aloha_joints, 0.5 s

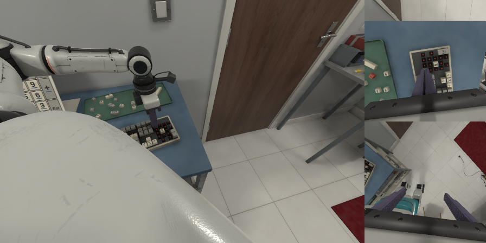R joints 160 40 -116 100 -36 106 -125, 313 -201 1265, 0 0 -100, 0 -100 0, 128. L joints 80 87 -88 123 85 -83 11, 340 389 895, 1 0 -100, -43 -90 -1, 3. Torso joints 371. Base. Head 41 49. Camera 128 51 1337, 50 44 -75, 66 -75 0
[1.390, 1.512, -1.534, 2.143, 1.477, -1.452, 0.191, 0.02, 2.800, 0.698, -2.022, 1.741, -0.628, 1.845, -2.182, 1.00, 0.371, 0.000, 0.000, 0.000, 0.720, 0.849]

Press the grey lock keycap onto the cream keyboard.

[1.418, 1.524, -1.494, 2.150, 1.518, -1.508, 0.189, 0.19, 2.803, 0.700, -2.021, 1.742, -0.627, 1.847, -2.182, 1.00, 0.370, 0.000, 0.000, 0.000, 0.720, 0.849]
